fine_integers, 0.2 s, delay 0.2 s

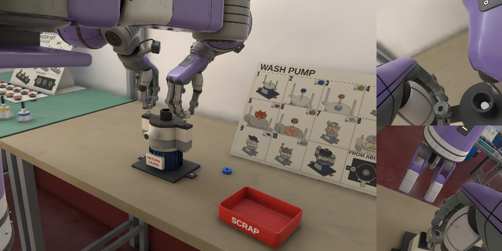R 468 -61 176, 0 0 -100, -96 28 0, 18, tips 15 30 124, 24 63 125, 6 62 125, -11 43 56. L 469 63 175, 0 0 -100, -94 -33 0, 18, tips 14 -29 124, 24 -60 126, 6 -63 125, -11 -43 55. Base. Camera -167 -525 416, 77 55 -33, 59 -81 3
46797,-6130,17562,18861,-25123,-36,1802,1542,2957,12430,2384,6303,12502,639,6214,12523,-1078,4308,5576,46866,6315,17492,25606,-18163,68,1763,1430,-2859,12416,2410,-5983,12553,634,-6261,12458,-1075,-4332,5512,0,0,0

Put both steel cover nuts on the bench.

46649,-7781,17562,16199,-26917,-30,253,1544,4057,12132,2286,5848,12375,626,5568,12281,-1080,4311,5568,44669,8471,17378,24035,-20178,-48,227,1600,-4122,12115,2256,-5275,12312,614,-5732,12227,-1027,-4287,5550,2,0,0
